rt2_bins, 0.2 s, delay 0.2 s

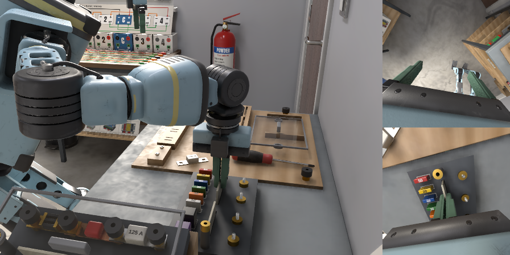R 399 -534 851, 0 0 -100, 85 -52 0, 3. L 418 369 1046, 0 0 -100, 0 -100 0, 110. Base. Camera 128 -1147 1255, 29 87 -39, 95 -32 0

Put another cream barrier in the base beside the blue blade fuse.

0 128 128 124 128 128 128 255 128 128 128 128 128 128 0 128 128 128
